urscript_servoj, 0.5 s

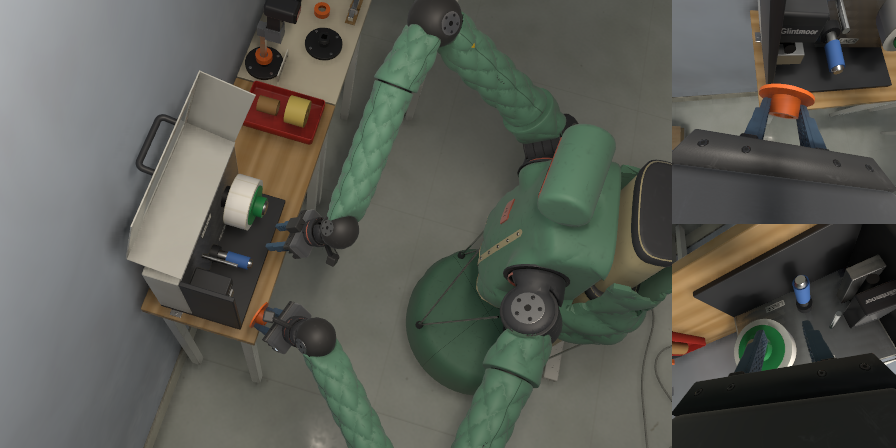R joints 136 3 -120 109 -101 62 -58, 716 193 165, 72 -1 -70, 15 98 15, 50. L joints 65 78 -49 127 -104 68 28, 692 391 128, 62 -24 -74, -35 -94 0, 37. Torso joints 471. Base. Camera 538 779 1768, 3 -38 -93, -97 -22 6
servoj([2.3728, 0.0483, -2.0922, 1.9035, -1.7590, 1.0839, -1.0199]) # right
rq_move(138) # right
servoj([1.1348, 1.3636, -0.8574, 2.2177, -1.8075, 1.1927, 0.4917]) # left
rq_move(170) # left
set_torso([0.471])
set_base([0.000, 0.000, 0.0000])

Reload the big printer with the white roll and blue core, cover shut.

servoj([2.4634, 0.2156, -2.0005, 1.9281, -1.5855, 1.1094, -0.9916]) # right
rq_move(199) # right
servoj([1.1550, 1.1291, -0.9584, 2.2859, -2.1467, 1.4107, 0.9163]) # left
rq_move(193) # left
set_base([0.000, 0.000, -0.0001])
